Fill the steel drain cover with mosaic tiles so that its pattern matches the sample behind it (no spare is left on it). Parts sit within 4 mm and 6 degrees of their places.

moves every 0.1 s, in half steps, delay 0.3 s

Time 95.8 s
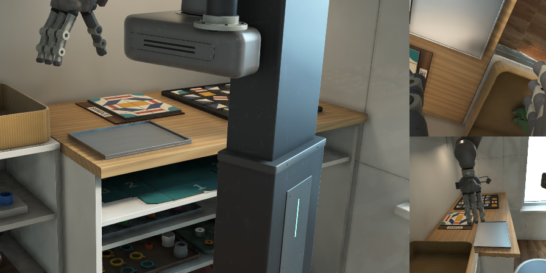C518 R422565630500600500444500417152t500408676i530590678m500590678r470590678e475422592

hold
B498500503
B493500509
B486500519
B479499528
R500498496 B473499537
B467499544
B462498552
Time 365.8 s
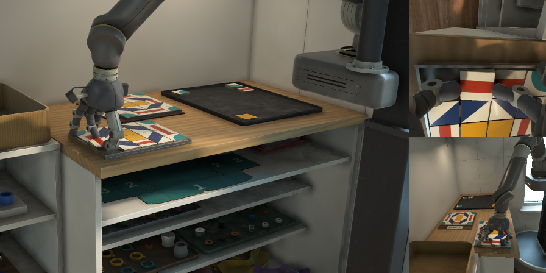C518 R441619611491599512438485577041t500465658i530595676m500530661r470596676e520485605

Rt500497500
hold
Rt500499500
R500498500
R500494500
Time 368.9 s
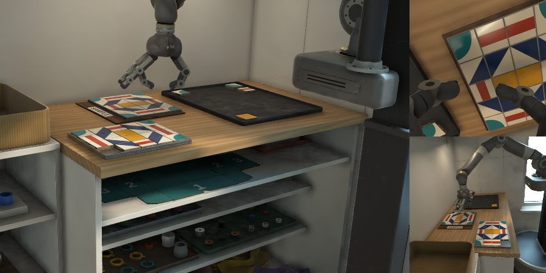C518 R473606721497600498406497467049t500463659i530625657m500535661r470624657e548485682

R530518604502466498500
R523520591504470498500
R520520573504476498500
R516516556502482498500
R510514537502488498500
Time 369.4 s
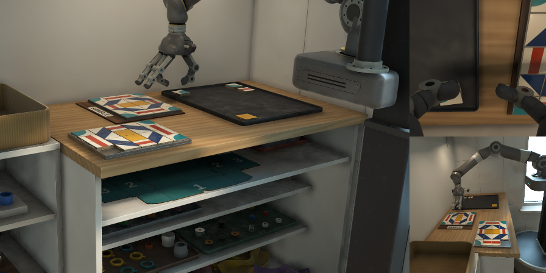C518 R482611751500600499421499438049t500463659i530625657m500535661r470624657e551503694

R507514523502494500500
R503508510502498500500
R501504506
hold
hold
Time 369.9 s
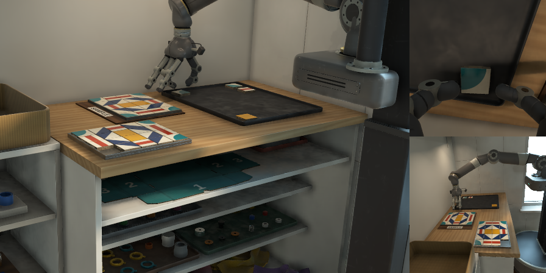C518 R486615763501600500430501429049t500463659i530625657m500535661r470624657e551512697

hold
R498508500500498500500
R498518500
R498522500
R498520502
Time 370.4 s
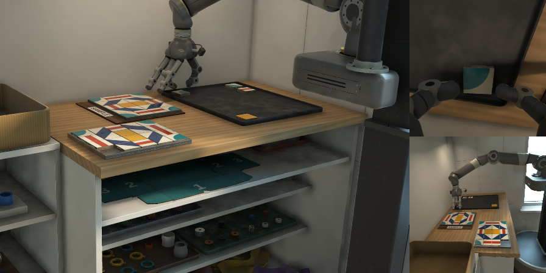C518 R485616764501600501430501428049t500463659i530625657m500535661r470624657e550513697

R498516500
R500510500
R500504500
hold
hold
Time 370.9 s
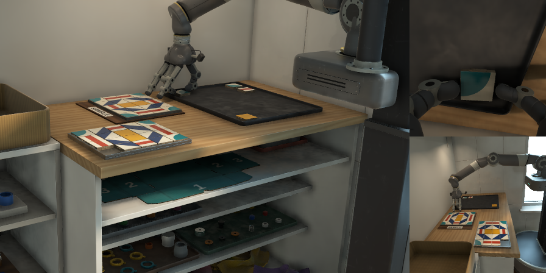C518 R485621764501600501431501428049t500463659i530625657m500535661r470624657e549517697

Rt500505499m500495499
hold
Rt500504499
Rt500500499m500497500
Rt500502499i500498502m500493498r500498502
Ri500495505m500492498r500494505
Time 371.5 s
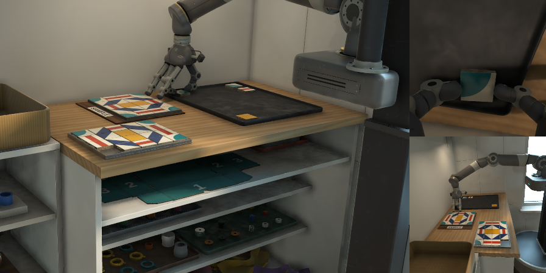C518 R485621764501600501431501428043t500466658i530625657m500532660r470624657e550517697

Rt500503499i500494505r500493506
Rt500504499i500495504m500493498r500493506
Rt500505499i500495504m500492498r500492506
Ri500493505r500493505
hold
Rt500506498i500494504m500491497r500492506
R502502500t500507497i500493504m500490496
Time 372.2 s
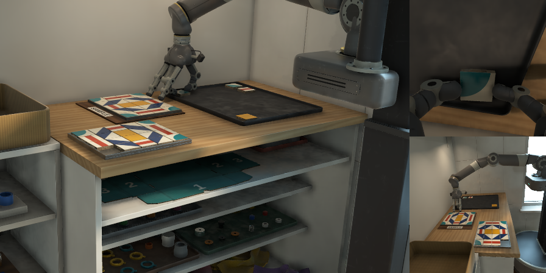C518 R485621764500600500431501428041t500465658i530617664m500530660r470618662e550517697

R502500500i500493505m500489496
Rt500508497i500492505m500488495r500492506
R502500500i500493504r500492506
R500496500i500496502r500493504
R500492500i500495503r500496502
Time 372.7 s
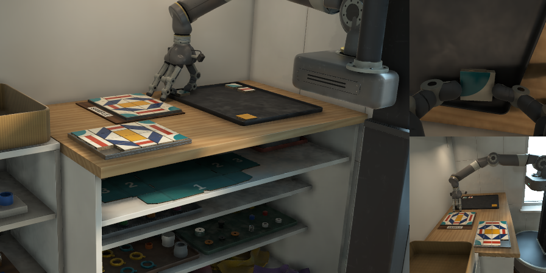C518 R485620764500600500431500428041t500466658i530607671m500530661r470613666e550517697

R500488502i500495503r500497502
R500482500r500495503
R500478500
R500476500i500499500r500498501
R500476496500502500500r500499500
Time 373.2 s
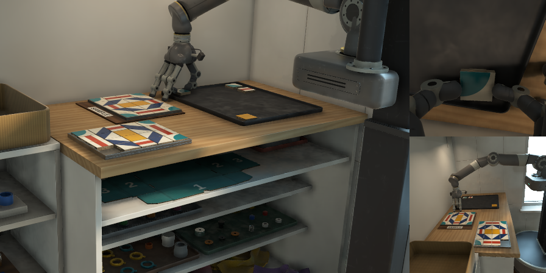C518 R485619764501600501431501428041t500466659i530600675m500530660r470606671e550515697

R497474488500504500500
R493472471500508500500i500498501r500498501
R490474452498514500500i500497501r500496502
R486476432496520500500
R482478411496526500500
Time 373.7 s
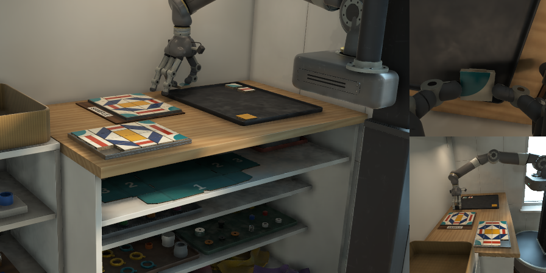C518 R485612762501600501429501430041t500466659i530598675m500530660r470601674e550507696

R480480399496530500500
R478484397496532502500
R478490399496532502500e498448466
R480492399496530502500e496456467
R478496397496530502500
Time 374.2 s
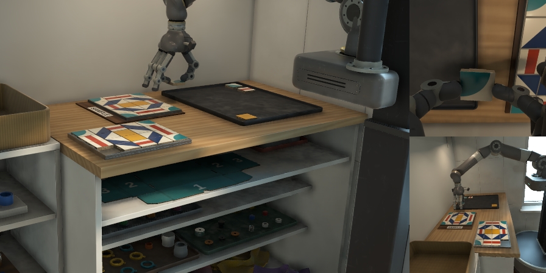C518 R480606739500600498415499448041t500466659i530595676m500530660r470597676e550490687

R478498397496530502500
R478500397496530502500
R480500399496532502500
R480500399498532502500
R478500397498530502500
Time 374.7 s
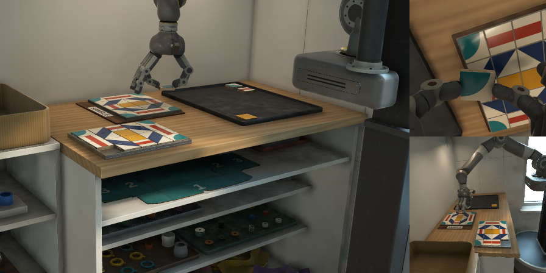C518 R473605711497600496403497476041t500466659i530595676m500530660r470597676e547478676

R478500397496530502500
R478500399496530502500
R480500399498530502500
R478498397498530504500
R478500395498530504500
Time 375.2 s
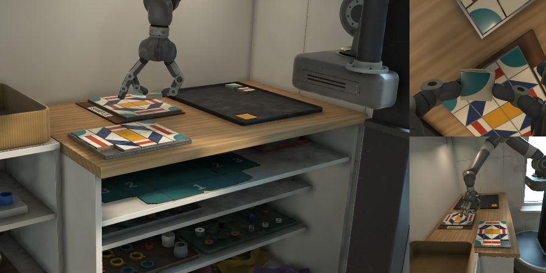C518 R467605682494600495400495506041t500466659i530595676m500530660r470597676e542471662

R480500397498530502500
R480502397498530502500
R478504399500530504500
R478506397500530504500
R478508397500530504500
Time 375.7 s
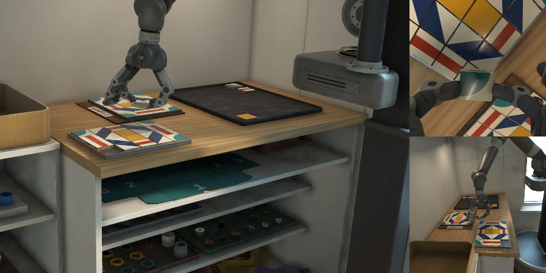C518 R461605653490599495407493535041t500466659i530595676m500530660r470597676e537467645

R480512397500530504500
R480516397500530504500
R479518401500530504500
R481520409500528502500
R483520421500522502500
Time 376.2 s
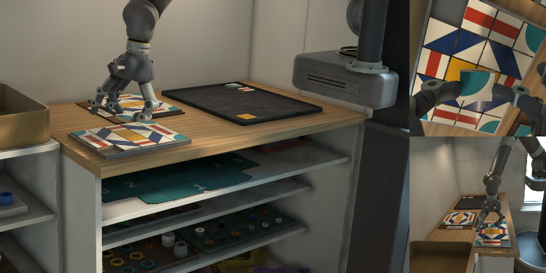C518 R454608625486599498421490561041t500466659i530595676m500530660r470597676e531468624

R487518438500518502500
R493516459500512502500
R495512473502508502500
R498510486
R499506494500502502500
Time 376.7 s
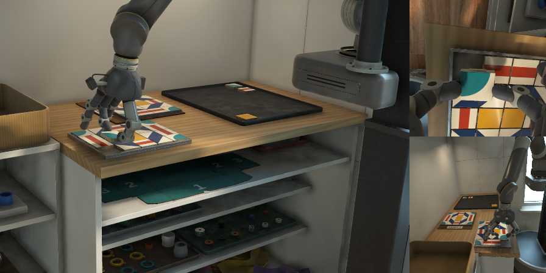C518 R449613603485599501437489577041t500466659i530595676m500530660r470597676e527473607

hold
R500500500
hold
hold
hold
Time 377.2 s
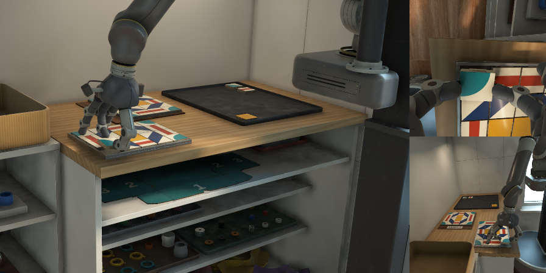C518 R449616601483599502440488579041t500466659i530595676m500530660r470597676e527475605

R500502500
R500506500500500498500
R500508500
R500508500
R500506500
R502504500
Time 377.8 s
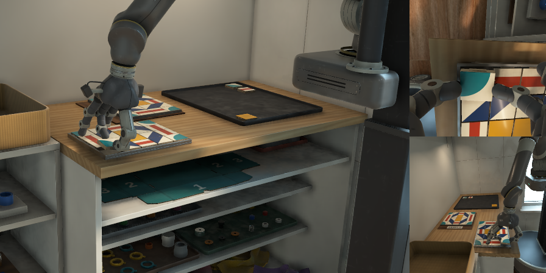C518 R449617600484599502440488579041t500466659i530595676m500530660r470597676e526476605

hold
R504502500
R502504500505500495500
R500504498507500489500
R498504498509500489500
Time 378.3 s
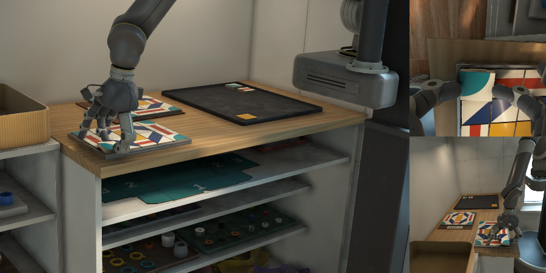C518 R449618600484599503440488579041t500466659i530595676m500530660r470598675e526476604

R500504498507500489500
R500502498505500493500
R500500500
hold
hold
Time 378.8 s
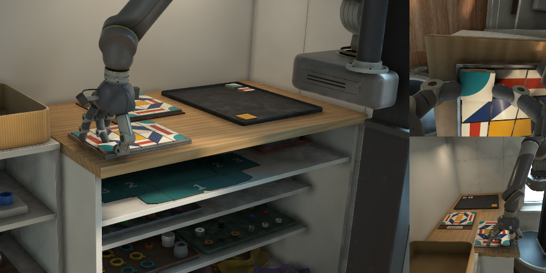C518 R449619600493599509439488578041t500466659i530595676m500530660r470598675e524481599

Rt500507497m500490496
Rt500503499m500496499
Rt500499500m500501500r500501500
Rt500498500m500502500r500501500
Rt500496500m500504500r500499500
R500500500t500496500m500504500r500499500
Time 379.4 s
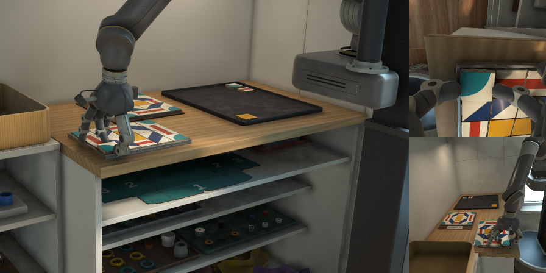C518 R449619600493599510438488578041t500466659i530595676m500530661r470598675e524481599

Rm500503500
R500498500
R500494500
R500490500i500502499m500501500r500501499
R500484500i500515492r500514492
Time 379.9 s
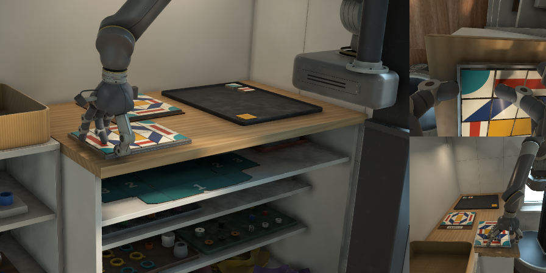C518 R449619600493599510438488578049t500462658i530595676m500534661r470598675e524481599

R500474504t500501500i500520489r500516490
R497462508498500500500i500519488r500516490
R494444513496500498500i500515489r500514489
R494428519496500496500i500510492r500511492
R489408529495500495500i500507494r500507494
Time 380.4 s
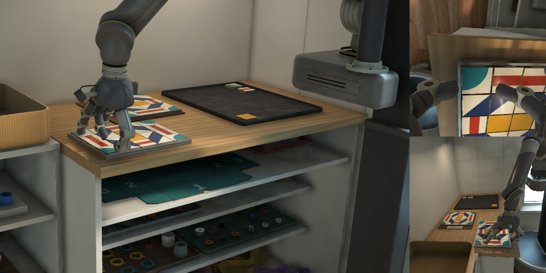C518 R449614601493599510438488578050t500462659i530611668m500535661r470611668e526477600

R484396534493500495500
R486400537493500495500
R486412533493500493500m500499500r500501499
R489434525495500493500
R492454519496500496500
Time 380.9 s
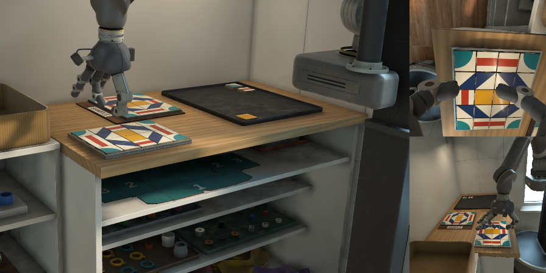C518 R446590608496600504438494578049t500462658i530624658m500535661r470624658e532467609

R495474511
R497486508498500498500
R500498504
R500502502
hold
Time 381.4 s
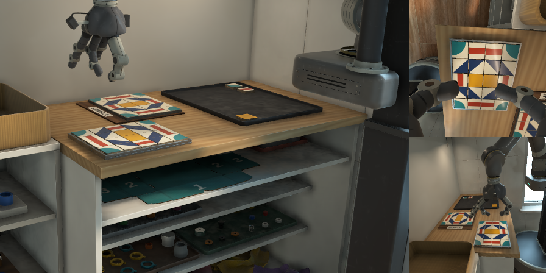C518 R444576613500600501438499578049t500462658i530624657m500535661r470624657e533466613

hold
hold
hold
R500500500
hold
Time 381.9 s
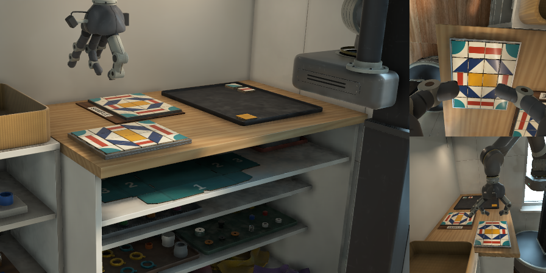C518 R443576614500600500438500578049t500462658i530624657m500535661r470625657e533466614

hold
hold
hold
hold
hold
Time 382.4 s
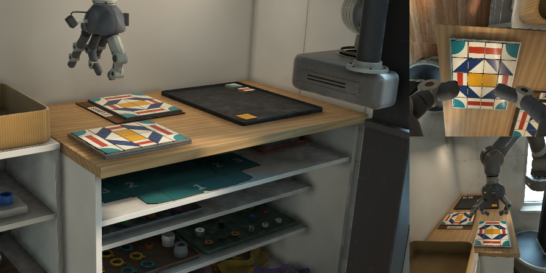C518 R443576614500600500438500578049t500462658i530624657m500535661r470625657e533466614

done
